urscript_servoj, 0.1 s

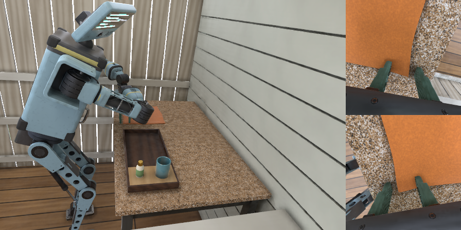R joints 87 1 -94 103 63 -93 16, 313 77 14, 2 -1 -100, 100 -6 2, 46. L joints 80 75 -86 131 64 -75 -34, 327 327 15, 2 0 -100, -100 6 -2, 46. Torso joints 439. Base. Camera 117 -1199 699, 34 84 -43, 94 -32 13
servoj([1.5100, 0.0097, -1.6338, 1.7932, 1.0950, -1.6268, 0.2729]) # right
rq_move(149) # right
servoj([1.4034, 1.3089, -1.5057, 2.2911, 1.1161, -1.3057, -0.5887]) # left
rq_move(149) # left
set_torso([0.439])
set_base([0.000, 0.000, 0.0000])

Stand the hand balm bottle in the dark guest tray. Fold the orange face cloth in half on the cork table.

servoj([1.5079, 0.0153, -1.6315, 1.7757, 1.0989, -1.6122, 0.2515]) # right
rq_move(202) # right
servoj([1.4050, 1.2902, -1.5053, 2.2668, 1.1230, -1.3134, -0.5961]) # left
rq_move(202) # left
set_base([0.000, 0.000, -0.0002])
